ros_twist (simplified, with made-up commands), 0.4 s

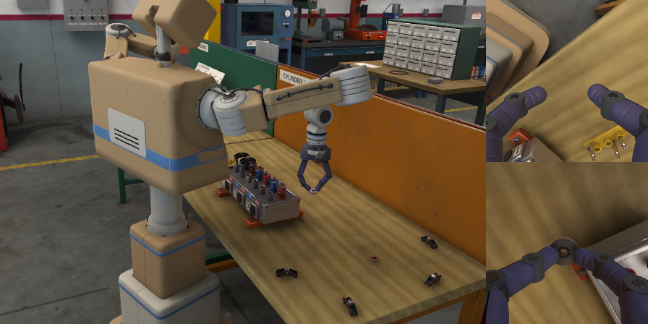R 337 -314 164, 0 -1 -100, -66 75 -1, 12, tips 0 -16 145, 0 13 146. L 285 351 202, 0 0 -100, 81 59 0, 37, tips 0 27 146, 0 -26 146. Base. Camera -730 -1066 750, 66 66 -37, 71 -70 3

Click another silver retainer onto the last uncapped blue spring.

right_twist: {linear: {x: 0.006, y: 0.233, z: 0.055}, angular: {x: 0.00, y: 0.00, z: 0.00}}
right_gripper: {position: 0.000}
right_thumb: {thumb_x: 0.000, thumb_y: 0.000, thumb_z: 0.000}
right_index: {index_x: 0.000, index_y: 0.000, index_z: 0.000}
left_twist: {linear: {x: 0.000, y: 0.001, z: -0.001}, angular: {x: 0.00, y: 0.00, z: 0.00}}
left_gripper: {position: 0.037}
left_thumb: {thumb_x: 0.000, thumb_y: 0.000, thumb_z: 0.000}
left_index: {index_x: 0.000, index_y: 0.000, index_z: 0.000}
cmd_vel: {linear: {x: 0.000, y: 0.000}, angular: {z: 0.000}}
